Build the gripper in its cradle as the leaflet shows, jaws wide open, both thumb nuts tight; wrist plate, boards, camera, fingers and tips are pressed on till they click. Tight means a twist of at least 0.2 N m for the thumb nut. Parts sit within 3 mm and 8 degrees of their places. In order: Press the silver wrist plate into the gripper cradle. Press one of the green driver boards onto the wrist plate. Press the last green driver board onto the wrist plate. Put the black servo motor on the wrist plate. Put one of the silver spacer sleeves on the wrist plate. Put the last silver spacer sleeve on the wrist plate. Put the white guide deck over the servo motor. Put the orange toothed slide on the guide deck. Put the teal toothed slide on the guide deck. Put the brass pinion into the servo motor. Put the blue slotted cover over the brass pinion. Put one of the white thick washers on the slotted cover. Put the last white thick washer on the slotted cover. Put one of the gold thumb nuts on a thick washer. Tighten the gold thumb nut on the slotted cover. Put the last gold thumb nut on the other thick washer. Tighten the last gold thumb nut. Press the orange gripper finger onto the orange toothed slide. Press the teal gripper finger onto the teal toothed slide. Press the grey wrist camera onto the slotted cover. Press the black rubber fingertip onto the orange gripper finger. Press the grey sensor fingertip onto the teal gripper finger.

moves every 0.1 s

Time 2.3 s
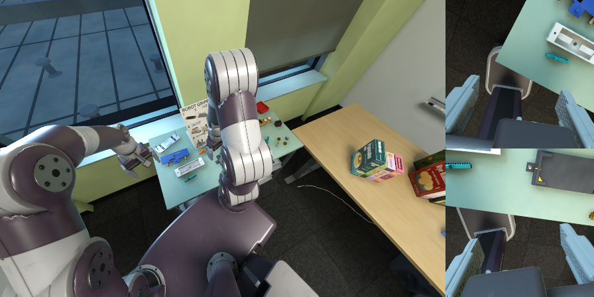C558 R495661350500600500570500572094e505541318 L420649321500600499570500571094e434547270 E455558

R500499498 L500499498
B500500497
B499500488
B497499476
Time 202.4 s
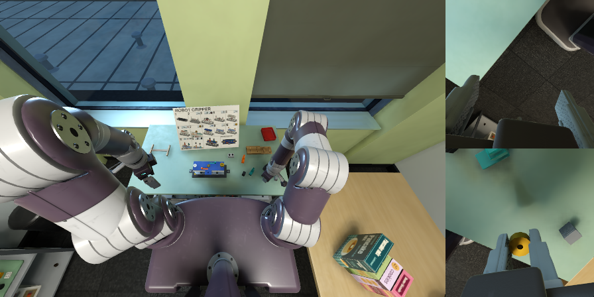C558 R563712334500600500574500568024e565586327 L430645311500600499549500413094e450532274 E500558

R453483507499470500500
R455486507500468500500
R456487506500465500500
R457488506500465500500e464490501
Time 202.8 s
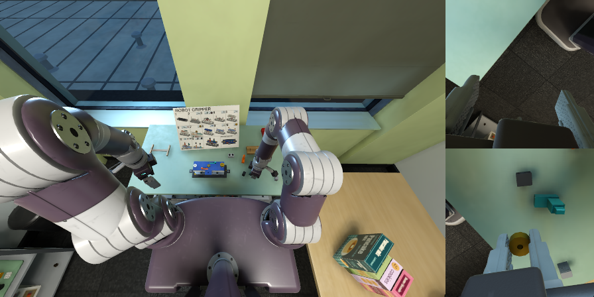C558 R545706337501600500534500594024e548580326 L430645311500600499549499413094e450532274 E500558

R457489506500464501500e466491500
R458490505500463501500e468493497
R458490505500463501500e470494494
R458489507500462501500
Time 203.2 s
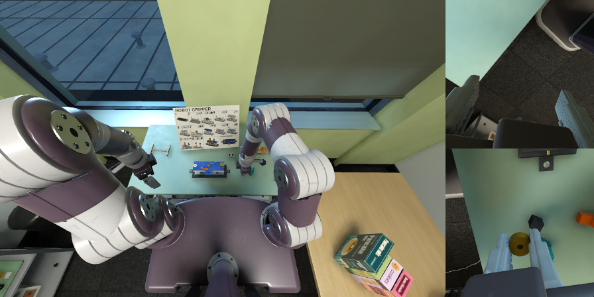C558 R528702340500600500482500598024e534577324 L430645311500600499549499413094e450532273 E500558

R458490507500462501500
R459491507500462500500
R459491507500461500500
R459491507500462501500
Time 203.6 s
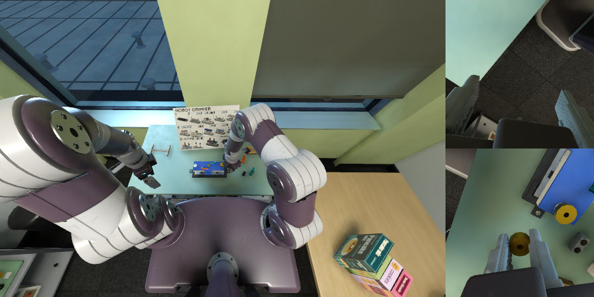C558 R511698343501600500433500574024e523575321 L430645311500600499549499413094e451532274 E500558

R458492507499462501500
R458493506499462501500
R457493507500463501500
R457494507500464501500
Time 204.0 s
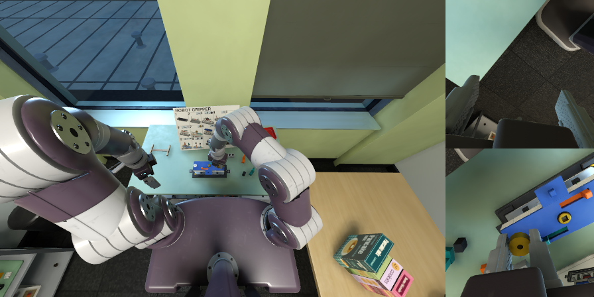C558 R493695346501600500404501529024e514576319 L430645311500600499549499413094e451532274 E500558

R456495507500464501500
R455496508500465501500
R454498508500467501500
R454502508500469501500
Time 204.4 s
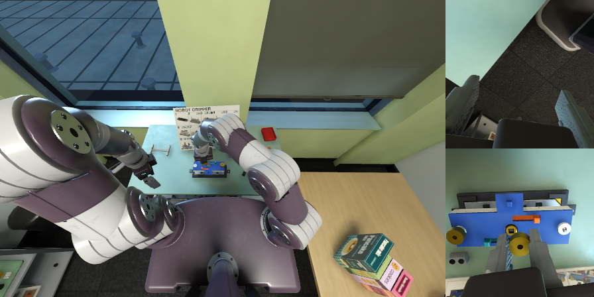C558 R474694350501600499402501479024e504582318 L430645311500600499549500413094e451532274 E500558

R456506508501473501500
R464511506501479501500
R473515504500484501500
R485516502500490501500
